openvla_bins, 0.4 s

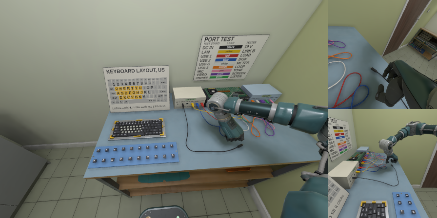R 346 135 572, 23 56 80, 55 60 -58, 12, tips 18 28 106, 18 66 108, 7 43 74, -10 40 66, -21 39 59. Base. Head -4 45. Camera 572, 0 -70 -71

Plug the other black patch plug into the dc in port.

145 150 127 127 141 147 31 128 128 128 128 128 128 128 128 128 128 128 128 128 128 128 128 128 128 128 128
